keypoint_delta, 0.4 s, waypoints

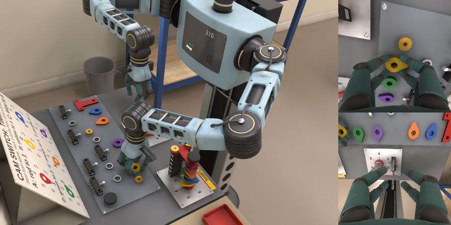R -44 739 936, 0 100 -1, -55 0 84, 29, tips 19 -22 131, 19 23 131, -19 22 131, -19 -22 131. L -35 866 718, 0 100 0, -76 0 -65, 19, tips 19 18 130, 19 -18 130, -19 -18 131, -19 17 131. Camera 887, 6 65 75, 100 -9 0

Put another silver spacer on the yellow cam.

R410497493502501496502501506t500500500i500500500m500500500r500500500 L504456518510499511488499491t500498500i500504499m500504499r500495499
